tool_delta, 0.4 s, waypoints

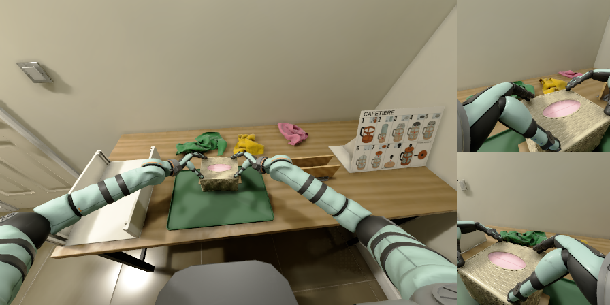R 28 508 407, -75 66 -3, -11 -8 99, 81, tips 16 -8 104, 18 86 105, 5 88 105. L -106 508 404, 75 66 4, -3 9 -100, 81, tips 16 10 103, 17 -86 105, 4 -89 105. Base. Head -4 43. Camera 1446, 0 72 69, 100 0 0

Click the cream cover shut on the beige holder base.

R509503466501499500499t492488494i500509495m498510497 L508497464499500500499t494510495i500490496m499492497 B500500500
